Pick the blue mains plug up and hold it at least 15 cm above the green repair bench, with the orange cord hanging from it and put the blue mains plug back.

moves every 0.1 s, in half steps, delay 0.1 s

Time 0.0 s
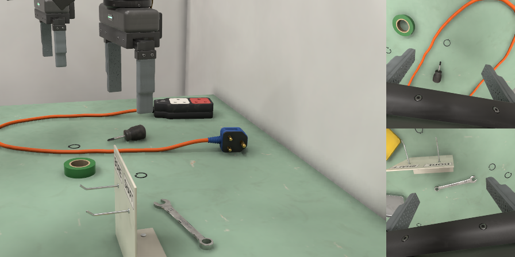C519 R473549422500600500453500588110e433475360 L422554512500600500452500588110e360486497

hold
B500500496
B500500485
B500500470
R503500497 L503500497 B500500457
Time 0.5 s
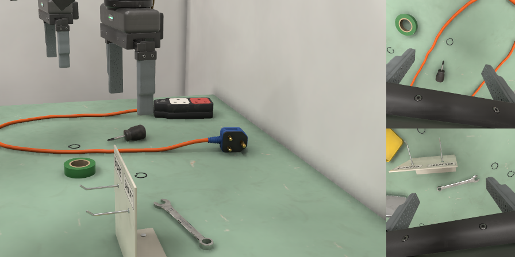C519 R475549416500600500456500590110e432475356 L428554509500600500456500590110e366486497

R504500495 L506498495 B500500445
B500500436
R499500496 B500500430
L501500498 B500500428
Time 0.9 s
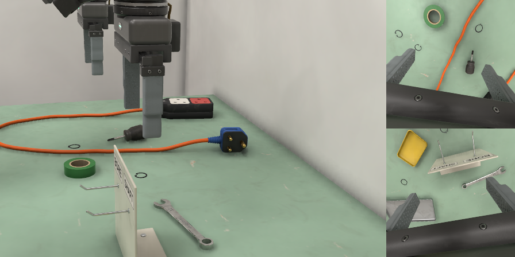C519 R481549392500600500474500597110e428475341 L452554492500600500474500596110e389486492

B500500428
B500500431
B500500439
L498500501 B500500448
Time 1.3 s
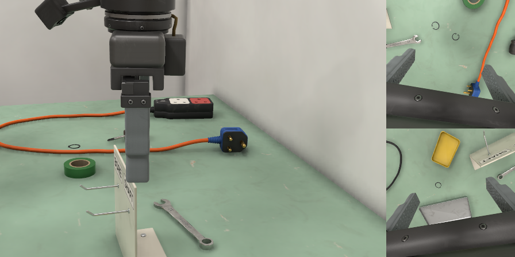C519 R483549364500600500495500600110e420475326 L475554468500600500494500600110e413486481

B500500459
R499500504 L497500503 B500500473
B500500488
R501500504 L498500506
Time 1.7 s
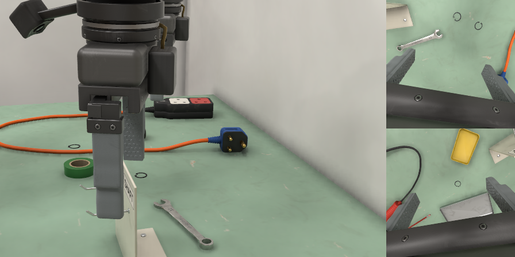C519 R481549352500600500504500600110e415475320 L483554456500600500503500600110e422486475

R501498504
hold
hold
hold
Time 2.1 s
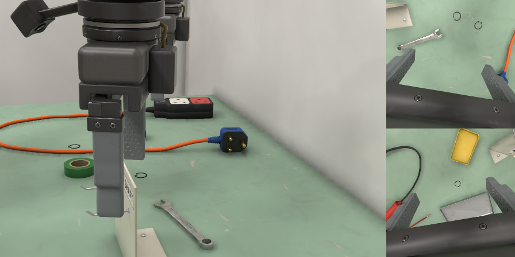C519 R482549353500600500503500600110e415475320 L483554457500600500503500600110e422486476

hold
hold
L511504520501498496500
L523510542502496492500
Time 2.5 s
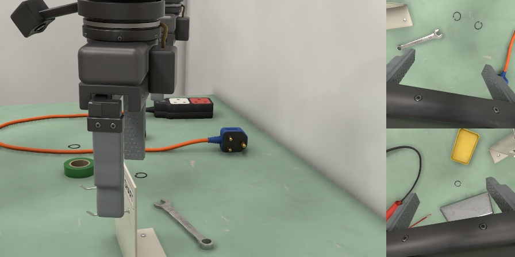C519 R481549353500600500503500600110e415475320 L483554459501600500503500600110e422486477

L539518568501494488500
L549524587501494484500
L553528597501494482500
L553528597503492482500e502530536
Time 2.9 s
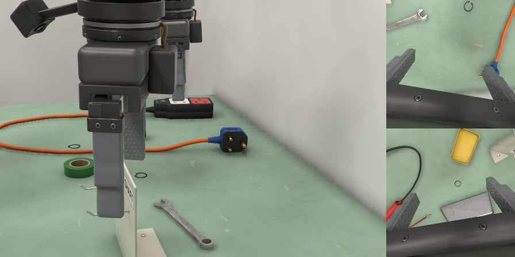C519 R482549353500600500503500600110e415475320 L493559476511599501498499600110e423492484

L552528594503492482500
L553530595501492482500
L554534593501492482500e514556546
L553538595502492480500e517566549
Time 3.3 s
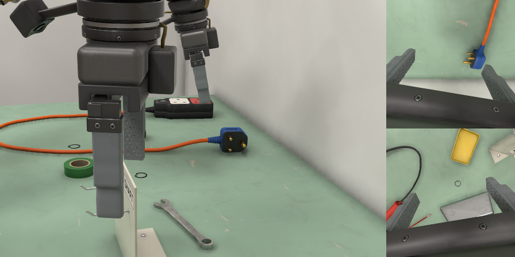C519 R481549353500600500503500600110e415475320 L504565495523597503492499600110e425501492

L550544592501492482500e516568544
L548548585501492482500e515570540
L540550568501494484500e510566538
L532550555502494486500e503560534
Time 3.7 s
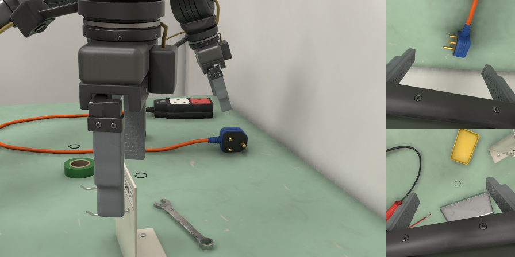C519 R482549353500600500503500600110e415475320 L514576513535594505487500599110e429515500

L520542533501496488500e495546530
L510532515500496492500e491534524
L505516504
L500504500501500498500
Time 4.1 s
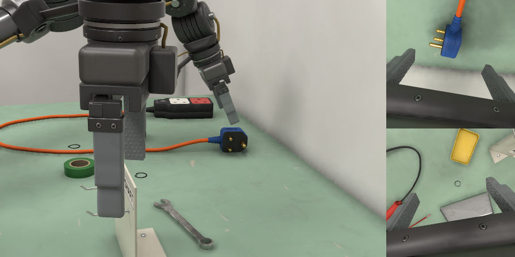C519 R481549353500600500503500600110e415475320 L517583518540592506484500599110e428522504

hold
hold
L509518498500500500483
L515538498500500500462
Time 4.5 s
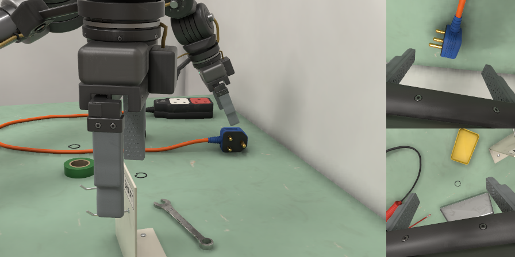C519 R481549353500600500503500600110e415475320 L517584518540591506485500599108e428523505

L521548500
L520546502500500500477
L516536501
L510524501
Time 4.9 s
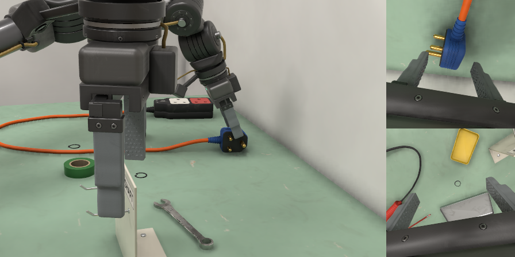C519 R482549353500600500503500600110e415475320 L521594518540592506485500599070e432528503

hold
L502502501
hold
L500500500500500500460
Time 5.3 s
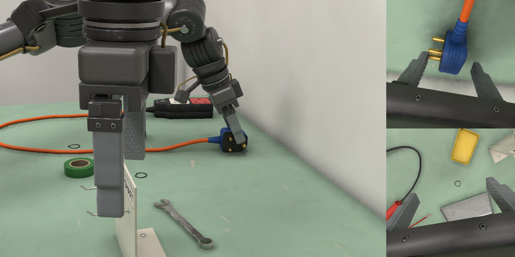C519 R481549353500600500503500600110e415475320 L522595518540591506485500599070e433529503

L498500499500500500460
L498500499500500500460
L500498500500500500460
L500498500500500500460
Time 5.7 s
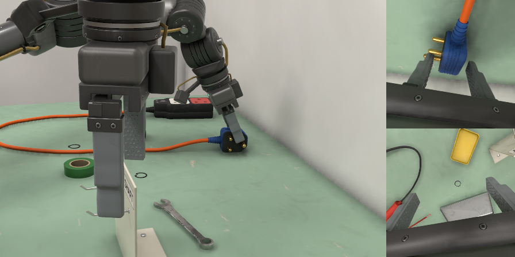C519 R481549353500600500503500600110e415475320 L522595518540591506485500599039e433529503

L501500498500500500461
hold
hold
hold
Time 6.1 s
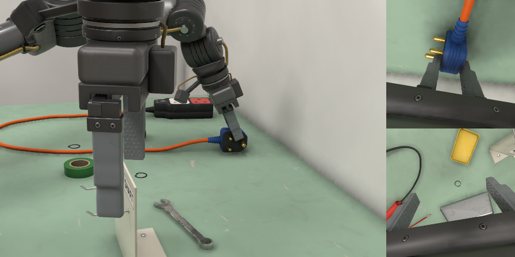C519 R481549353500600500503500600110e415475320 L522595518540591506485500599031e433529503

hold
L498486499
L498466499
L494438498
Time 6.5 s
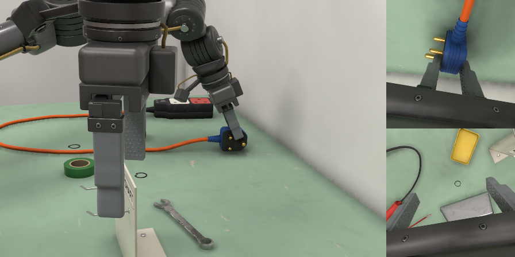C519 R482549353500600500503500600110e415475320 L522592518540591506485500599031e433527503

L488418497
L480404496
L474396495
L468394495
